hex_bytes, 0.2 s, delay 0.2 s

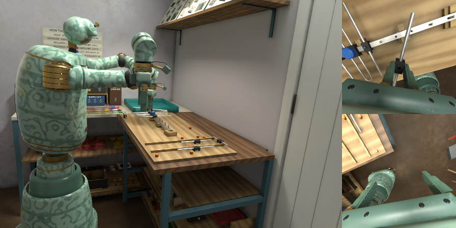R -97 169 843, 0 100 0, 20 0 -98, 110. L -115 307 1455, -1 100 -1, -17 -1 -99, 21. Base. Camera 440, 1 23 97, 100 -6 0

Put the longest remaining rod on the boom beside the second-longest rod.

8008008008008008000009027138827FE8055AAFFF800800800
